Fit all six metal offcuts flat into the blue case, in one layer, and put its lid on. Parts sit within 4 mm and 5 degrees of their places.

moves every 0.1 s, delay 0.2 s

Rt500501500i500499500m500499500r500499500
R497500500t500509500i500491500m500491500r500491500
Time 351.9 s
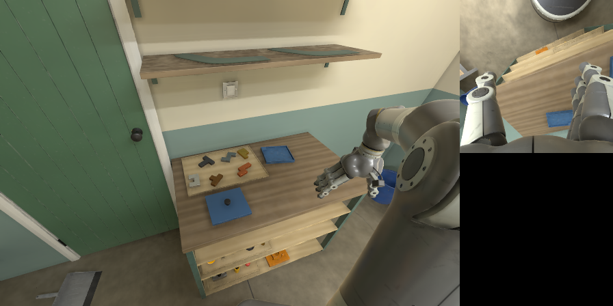C538 R609626355500600500401500514153t500408676i530590678m500590678r470590678e560526275

R492500500500501500500t500512500i500488500m500488500r500488500
R483500501500502500500t500511499i500489499m500489499r500489499
R474500502500503500500t500508499i500490499m500490499r500490499
R463500502500504500500t500507500i500489500m500489500r500489500
R452500502500505500500t500507500i500490500m500490500r500490500
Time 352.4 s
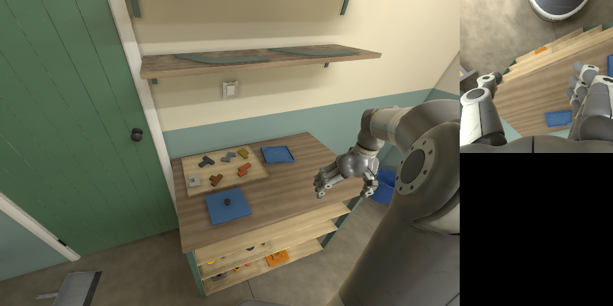C538 R603626355500600500401500516135t500420676i530577678m500577678r470577678e558526274

R445499503500506500500t500507500i500495500m500495500r500495500
R442500503500506500500t500507500i500497500m500497500r500497500
R441500503500506501500t500499500i500498500m500498500r500498500
R441500503500506501500t500509502i500491501m500491501r500491501
R441500504500506501500t500503499i500499500m500499500r500499500
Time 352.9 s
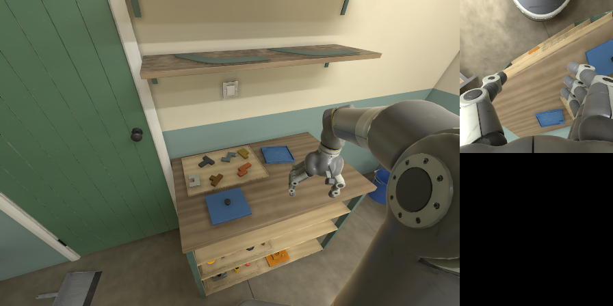C538 R575626357501600500404501527115t500429676i530567678m500567678r470567678e551524267

R441500504500506501500t500507500i500497500m500497500r500497500
R442500503500506501500t500500499i500503500m500503500r500503500
R444500502500506501500t500499499
R452500503500505501500
R461500502500504500500
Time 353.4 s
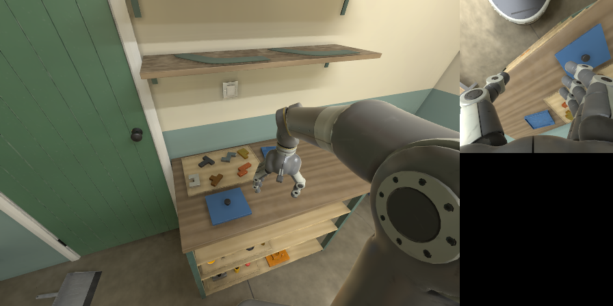C538 R543626359500600500408500538108t500433677i530564678m500564678r470564678e546523266

R472501501500503501500
R482500501500502501500
R492500501
hold
R500500500
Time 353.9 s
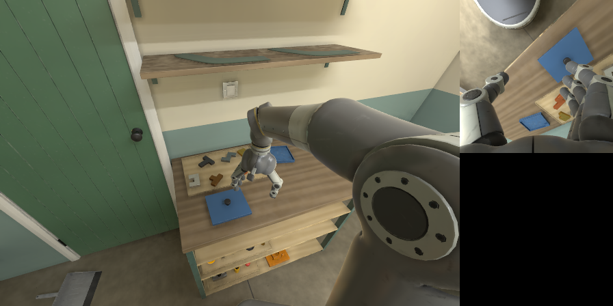C538 R526626360501600500410501544110t500432676i530565679m500565679r470565679e544524268

hold
R500500500
B501500497
B503500489
B507500477
B510500465
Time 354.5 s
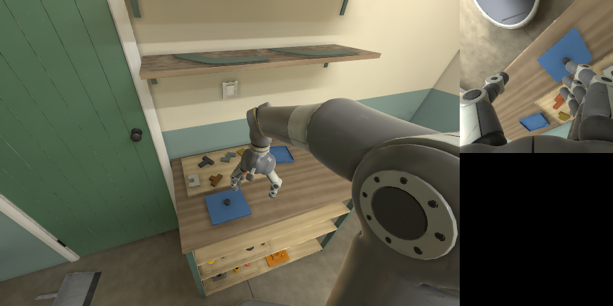C538 R526626360500600500410500544110t500432676i530565679m500565679r470565679e544524268

R501500501 B513499455
B516499447
R502500500 B519499440
B520499433
B521499427
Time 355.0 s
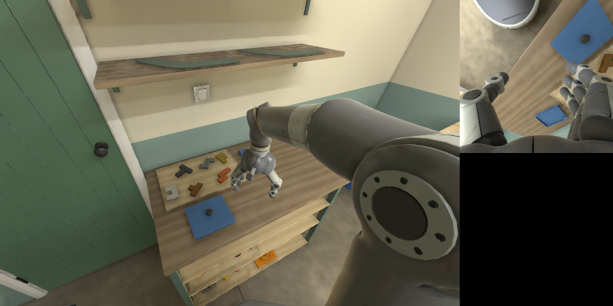C538 R526626360500600500410500544110t500432676i530565679m500565679r470565679e543524267

B523498424
B523498422
R501500501 B523498424
B522498427
B521498430
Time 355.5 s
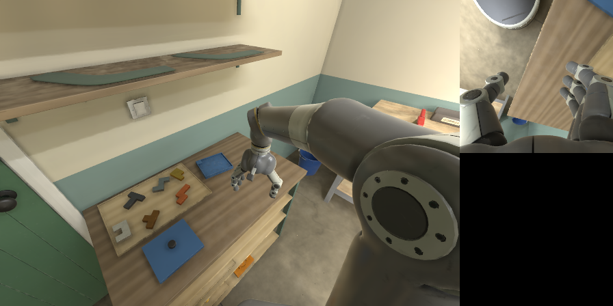C539 R526626360500600500410500544110t500432676i530565679m500565679r470565679e543524267

B520499435
B518499442
B515499449
R499500499 B512499459
B509499470
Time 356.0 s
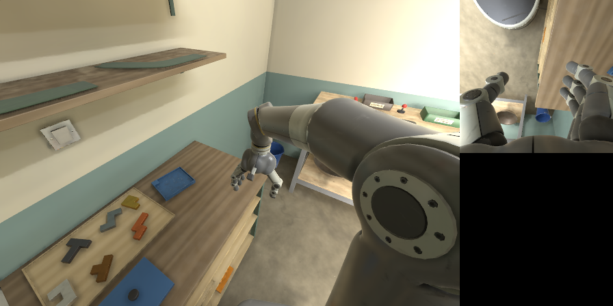C539 R526626360500600500410500544110t500432676i530565679m500565679r470565679e543524267

B506500480
hold
R499499500 B501500502
B501500512
B502500522
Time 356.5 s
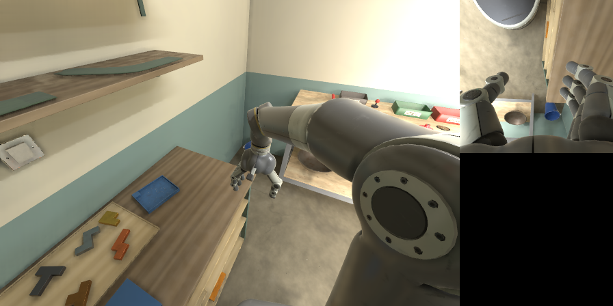C538 R526626360500600500410500544110t500432676i530565679m500565679r470565679e544524268

R499501500 B503500531
B503500539
B504500547
B505500555
B506500562
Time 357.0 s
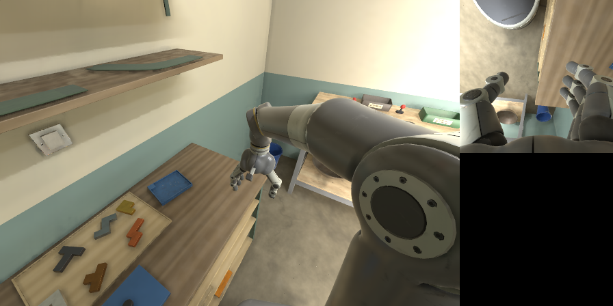C538 R526626360500600500410500544110t500432676i530565679m500565679r470565679e545524268

R499499500 B507500567
R499499499 B507500571
B507500576
B507500579
B508500581
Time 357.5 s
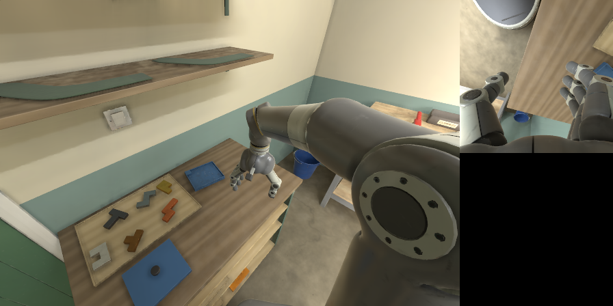C538 R525626360500600500410500544110t500432676i530565679m500565679r470565679e545524268

B508500581
B508500581
B508500580
R500500500 B507500578
B507500574
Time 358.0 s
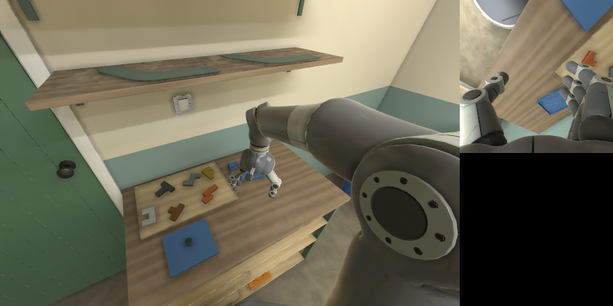C538 R525626360500600500410500544110t500432676i530565679m500565679r470565679e545524268

B507500569
B506500563
B506500556
B505500549
B504500542
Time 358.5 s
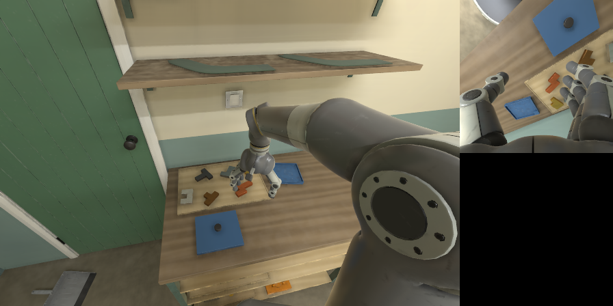C538 R525626360500600500410500544110t500432676i530565679m500565679r470565679e545524268

R501500500 B503500532
B503500523
B502500514
R501500500
hold
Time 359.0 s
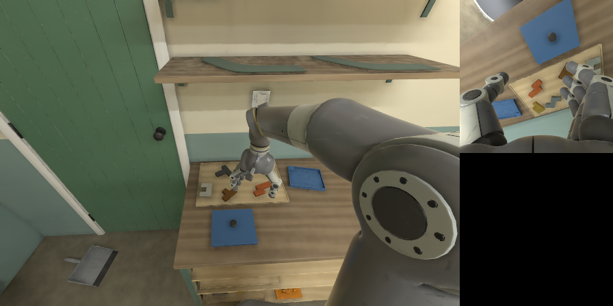C538 R525626360500600500410500544110t500432676i530565679m500565679r470565679e544524268

hold
hold
hold
R498504501500497500500t500507500i500496499m500496499r500496499 B500500500
R495508504500494500500
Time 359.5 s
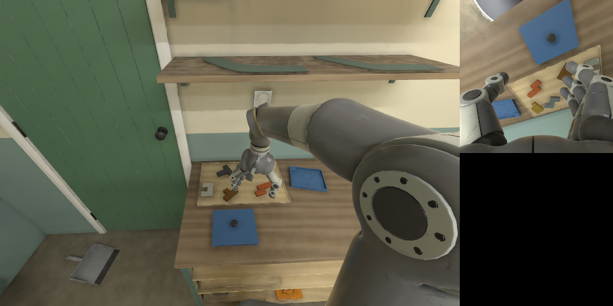C538 R526626360500600500410500544110t500432676i530565679m500565679r470565679e544524268

R488512510500487500500t500506500
R481514515500478500500i500496500m500496500r500496500
R473517520500469500500
R468518525500463500500t500502500
R465518527501459500500i500497500m500497500r500497500
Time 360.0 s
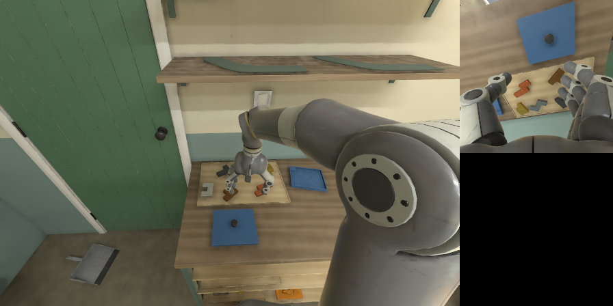C538 R519632365500600499402500519099t500438676i530560678m500560678r470560678e544525275

R464518527501458501500i500499500m500499500r500499500
R463517527501458501500t500503500i500498500m500498500r500498500
R463518528501458500500t500501500i500501500m500501500r500501500
R464520528501458500500
R464521528501459501500t500499500
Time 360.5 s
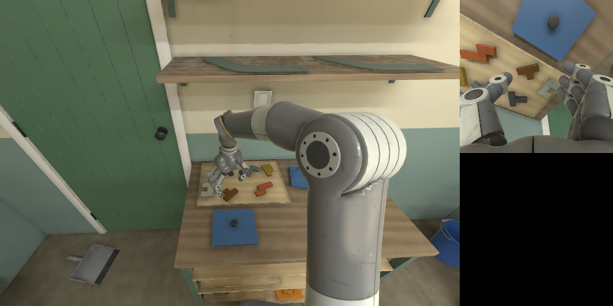C538 R499642380500600499418500443094t500440676i530557678m500557678r470557678e542534297

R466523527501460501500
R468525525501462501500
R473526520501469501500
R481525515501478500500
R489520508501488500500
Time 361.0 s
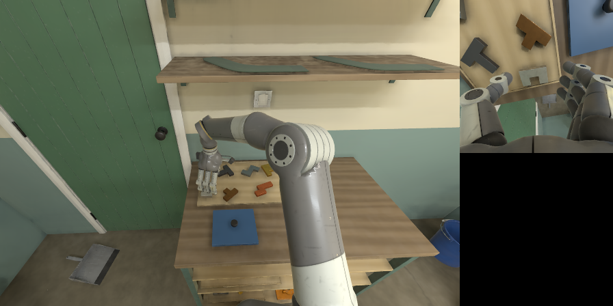C538 R481655394500600499479499402095t500440676i530558678m500558678r470558678e536550318

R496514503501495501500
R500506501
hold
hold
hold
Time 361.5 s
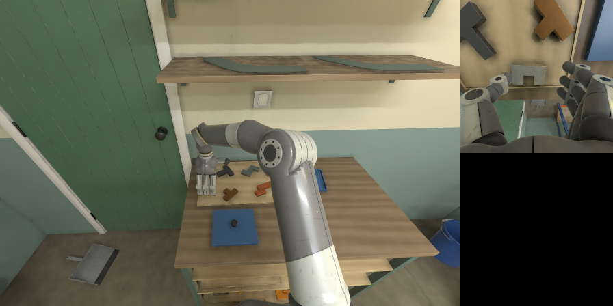C538 R477663397500600500496500400095t500440676i530558678m500558678r470558678e533558325

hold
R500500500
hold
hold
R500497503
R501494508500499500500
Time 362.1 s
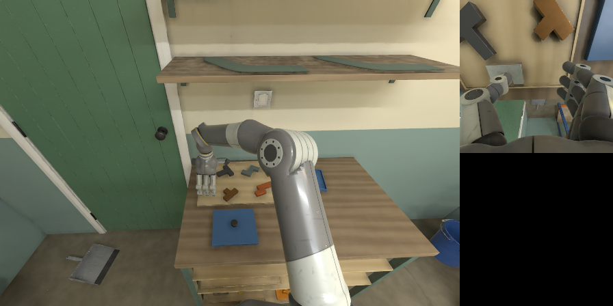C538 R477663397500600500496500400095t500440676i530558678m500558678r470558678e533558325

R502493518500497500500
R502495528500496500500
R501500532500496500500
R501504530500496500500
R502506522501497500500
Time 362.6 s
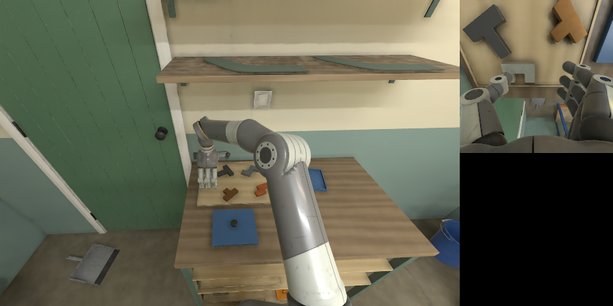C538 R477660407500600500500500400095t500440676i530558678m500558678r470558678e532562328

R501506512
R500503504
hold
hold
hold
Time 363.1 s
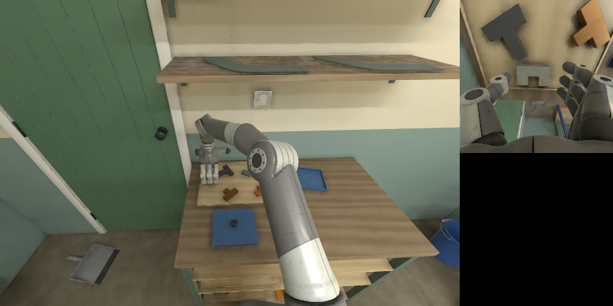C538 R478663415500600500504500400095t500440676i530558678m500558678r470558678e529571333

R500503502
R500506504
R500508504
R500509503
R500511501500499500500
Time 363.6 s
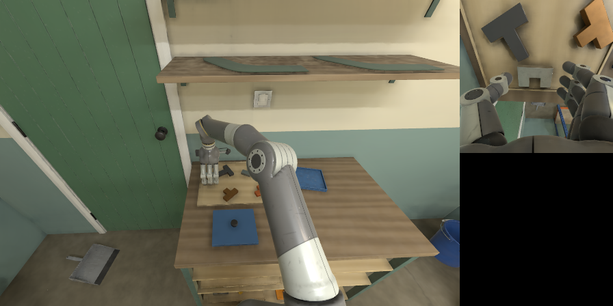C538 R478665416500600500504500400095t500440676i530558678m500558678r470558678e528572334

R500513500
R500512500500500500500
R500509500
R500507500
R501505500
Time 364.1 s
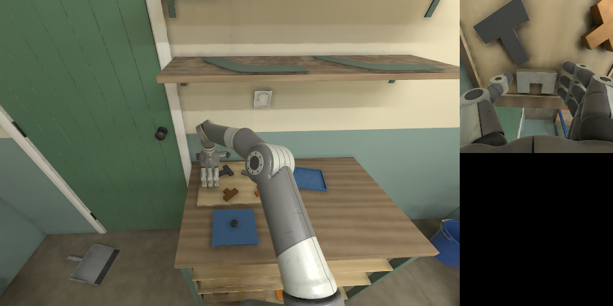C538 R478671416500600500504500400095t500440676i530558678m500558678r470558678e528575335

hold
hold
Rt500509500i500491500m500491500r500491500
R500501500t500512500i500487500m500488500r500488500
Rm500488500r500488500
Rt500511500i500488500m500488500r500488500
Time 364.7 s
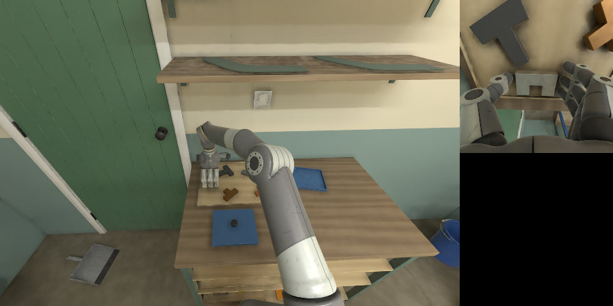C538 R478672416500600500504500400094t500441676i530557678m500557678r470557678e528576336

Rt500504500i500501500m500498500r500497500
Rt500516498i500498500m500492499r500492499
Rt500527496i500492499m500487499r500487499
Rt500529494i500489498m500485498r500485498
Rt500530494i500487498m500481498r500481498
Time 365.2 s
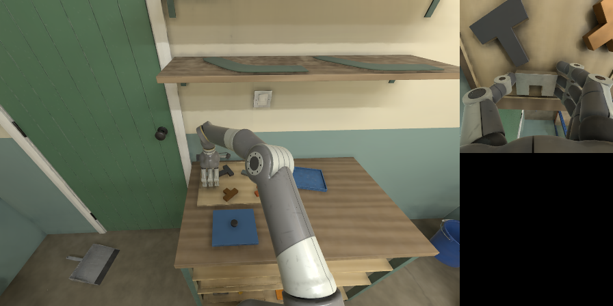C538 R478672416500600500504500400078t500449676i530546678m500550678r470550678e528576336

Rt500530494i500492499m500479498r500479498
Rt500529494
hold
hold
R500496500
R501490500
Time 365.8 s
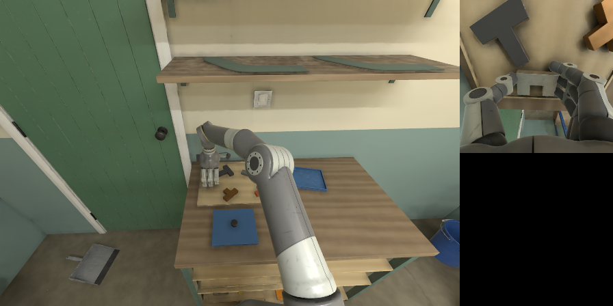C538 R478672417500600500504500400077t500451676i530532676m500551678r470551678e528576336

R505480500501505500500
R513474499501511500500e510485494
R526474499500521500500
R537479500500531500500
R544484500500537500500
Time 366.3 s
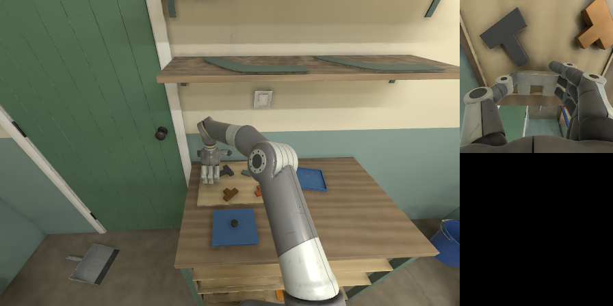C538 R480665416500600501496501400077t500452676i530531676m500552678r470551678e530572334

R547488499500540500500
R548491499500541499500
R548493499500540499500
R547495499500540499500
R548495499500541499500
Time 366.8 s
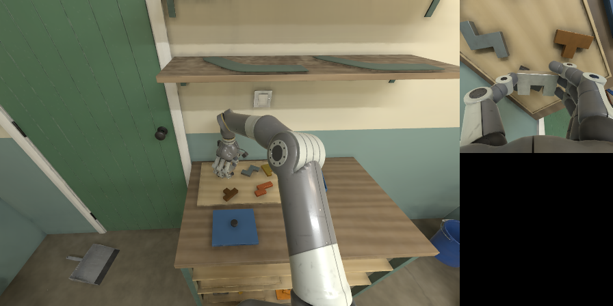C538 R504657416501600501433502426077t500452676i530531676m500552678r470551678e540561328

R548496499500540499500
R548497499500540499500
R547499500500540499500
R548499500500540499500
R548500499499540499500
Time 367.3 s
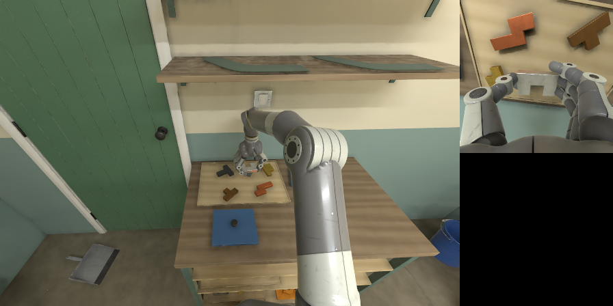C538 R530655416503600500400503495077t500452676i530531676m500552678r470551678e547555323

R548501499499541499500
R548503500500541499500
R548503500500540499500
R547504499499540499500
R548506499499540499500
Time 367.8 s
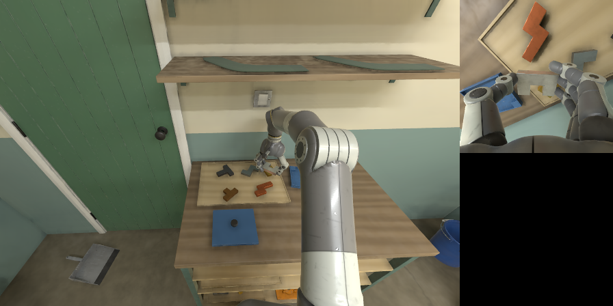C538 R557655416503600497426504567077t500452676i530531676m500552678r470551678e553556324

R546509499500539499500
R544510500500536499500
R536512500500530500500
R527514500500523500500
R517512499500514500500
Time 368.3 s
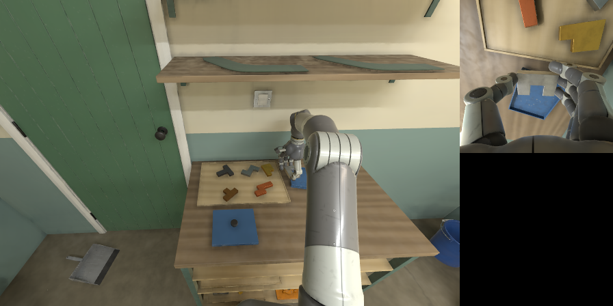C538 R582660415501600494492506599077t500452676i530531676m500552678r470551678e560562327

R508510499500506500500
R502505500
R500501500
R500499500500500500500
hold
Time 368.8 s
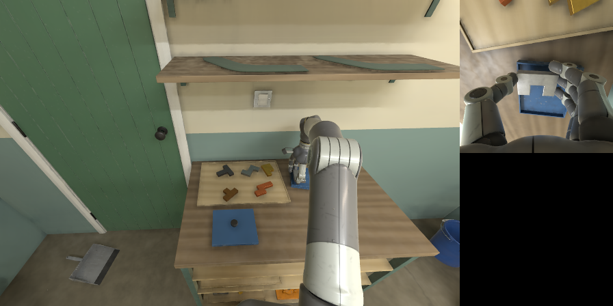C538 R591666415499600493516507598077t500452676i530531676m500552678r470551678e564566330

hold
hold
R499501499500501500500
R498502499499501500500
R499503499
R500504500499500500500
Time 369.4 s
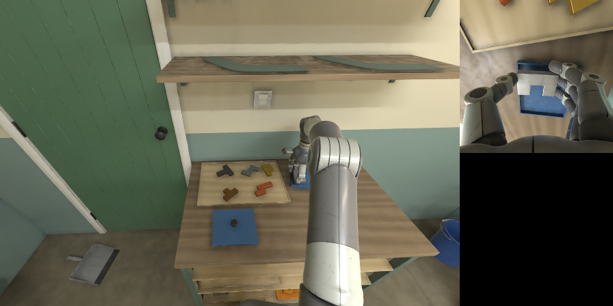C538 R590666415499600493517507598077t500452676i530531676m500552678r470551678e564566330

R500504500
R500504500
R499504500
R499504500
R499504499
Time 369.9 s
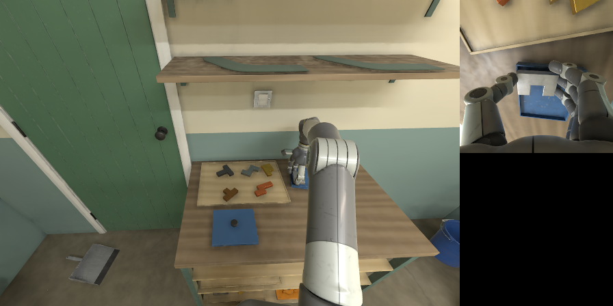C538 R590668415499600492517508598077t500452676i530531676m500552678r470551678e564568331

R498504498
hold
R498500499
hold
hold
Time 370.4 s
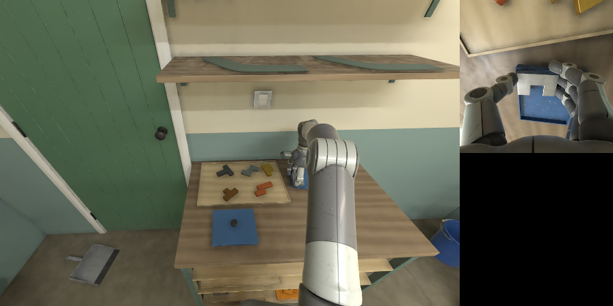C538 R590671414499600492517508598077t500452676i530531676m500552678r470551678e563568331

Rt500527495m500477497r500477497
hold
Rt500521497m500482498r500482498
Rt500507499m500494500r500494500
R500500500500501500500t500499500i500501500m500501500r500501500
Rt500498500i500502500m500502500r500502500
Rt500497500i500504500m500503500r500503500
Rt500496500i500505500m500504500r500504500
Rt500493500i500517501m500508500r500508500
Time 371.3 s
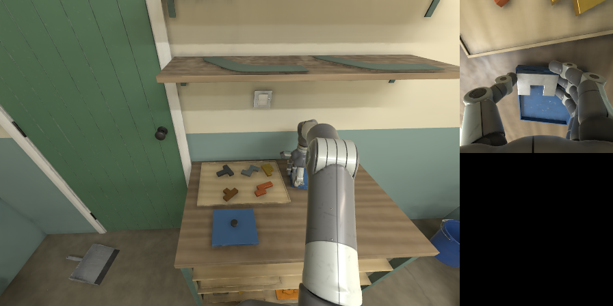C538 R589671414499600492518508598081t500450676i530532676m500554678r470553678e563568331

R500500500t500494500i500519502r500508500
Rt500496500m500507499r500508499
hold
Ri500503500m500502499
Ri500502500m500498500r500499500
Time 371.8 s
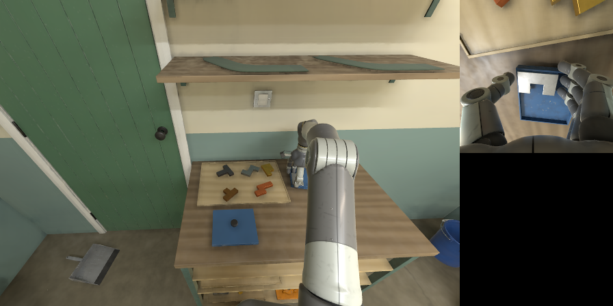C538 R589670414499600492518508598094t500444676i530551678m500561678r470561678e563568331

Rr500495500
Rr500493500
Rm500496500r500493500
R500499500
R500494500m500496500
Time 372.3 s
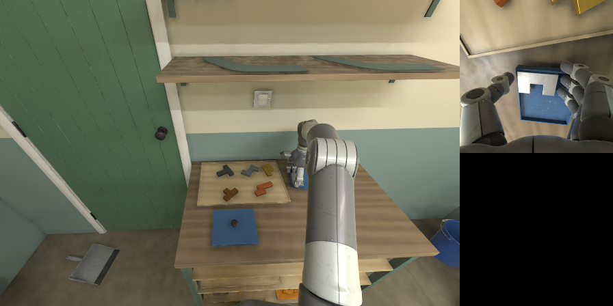C538 R589671414499600492518508598094t500443676i530554678m500560678r470558678e563568331

R499488500m500496500
R494478503501497500500
R485472507501494500500t500497500i500504500m500502500r500503500
R469474514502488500500
R455481522504481499500
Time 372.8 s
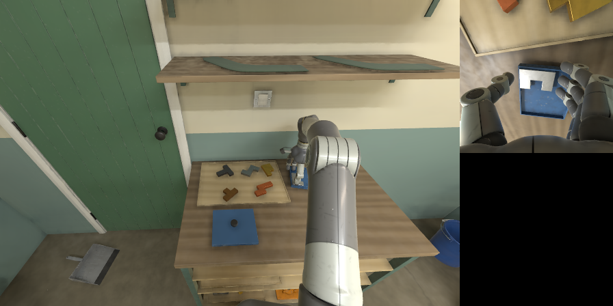C538 R587663415499600493515507599089t500443676i530554678m500555678r470555678e562566330

R448491526505478499500
R448498526505479500500
R456506522504482501500
R466511517503486501500
R480513510502491500500
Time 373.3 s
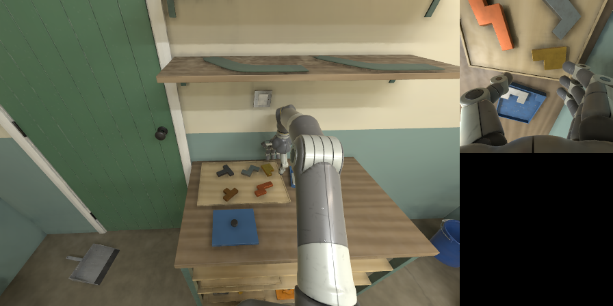C538 R562657428500600500479500598095t500441676i530558678m500558678r470558678e554566331

R491511505502496500500
hold
R500501500
R500500500
hold
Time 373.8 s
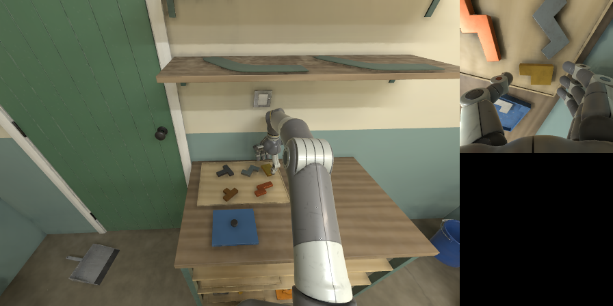C538 R555662432500600503468497595095t500441676i530558678m500558678r470558678e550569334

R501501499
R500505500
R500511500
R499515500
R500515500
R500513500
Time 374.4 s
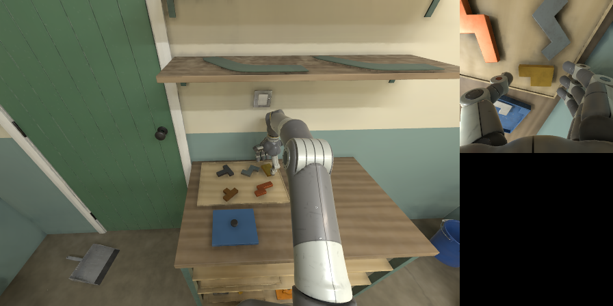C538 R555665432500600503469497595095t500441676i530558678m500558678r470558678e550570334

R500511500
R500508500
R500505500
hold
hold
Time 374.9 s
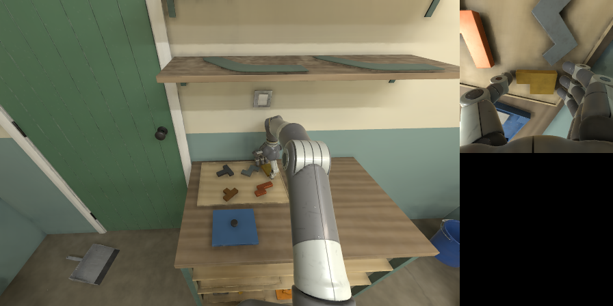C538 R554671432500600503469497595095t500441676i530558678m500558678r470558678e550572335

Rt500505500i500496500m500495500r500495500
Rt500513500i500488500m500487500r500487500
Ri500488500
Rt500512500i500488500m500488500r500488500
Rt500500499i500501500m500500501r500500501
Rt500511499i500498500m500495500r500495500
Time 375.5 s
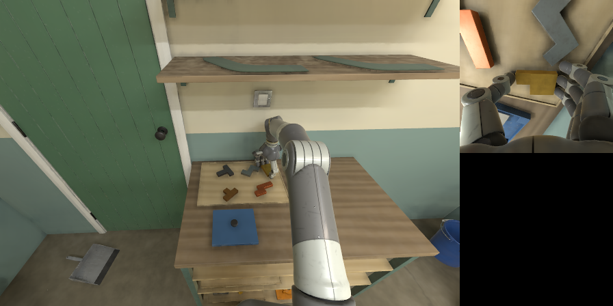C538 R554672432500600503469497595080t500447676i530549678m500550678r470550678e550573336

Rt500522497i500493499m500489499r500489499
Rt500530495i500487498m500484498r500484498
Rm500484498r500484498
Rt500530494i500491499m500479497r500480497
Rt500530494i500496500m500478497r500479497
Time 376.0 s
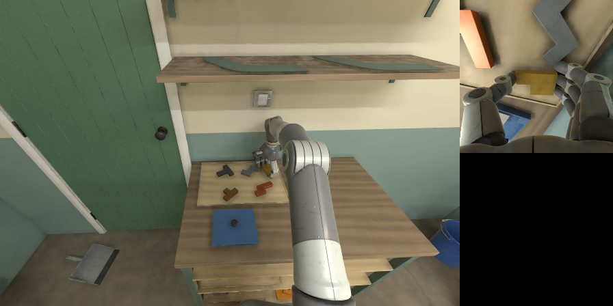C538 R554672432500600503469497595078t500450676i530541677m500550678r470550678e550572336

Ri500499500
hold
R500499500
R500495500
R501488500
R506476500501501500500
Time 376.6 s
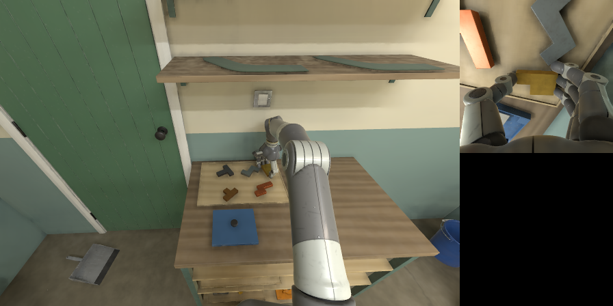C538 R554672431500600503469497595077t500450676i530535677m500550678r470550678e550572335

R515467498501503500500i500496499m500479497
R533466495501507501500
R549473492502511501500
R560482490503513500500
R562489490503513500500
